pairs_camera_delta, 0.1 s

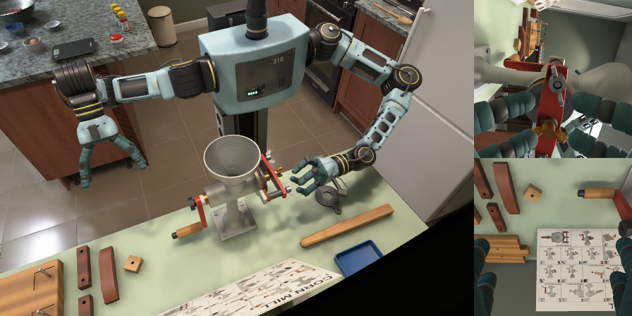R -293 31 707, 23 91 35, 92 -32 21, 112, tips 19 -66 131, 19 66 131, -19 66 131, -19 -66 131. L 149 67 810, -93 31 -20, 0 -55 -84, 26, tips 19 21 108, 19 -21 108, -19 -20 108, -19 21 108. Base. Camera 832, -5 -65 -76

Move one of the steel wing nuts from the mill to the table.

R: thumb thumb_x=+0 thumb_y=+0 thumb_z=+0 index index_x=+0 index_y=+0 index_z=+0 middle middle_x=+0 middle_y=+0 middle_z=+0 ring ring_x=+0 ring_y=+0 ring_z=+0 | L: position x=-7 y=+2 z=-1 rotation rx=-6.6 ry=+1.6 rz=-1.6 grip=+2 thumb thumb_x=+0 thumb_y=+2 thumb_z=+1 index index_x=+0 index_y=-1 index_z=+1 middle middle_x=+0 middle_y=-1 middle_z=+1 ring ring_x=+0 ring_y=+1 ring_z=+1 | base forward=+0 left=+0 turn_left=+0.0
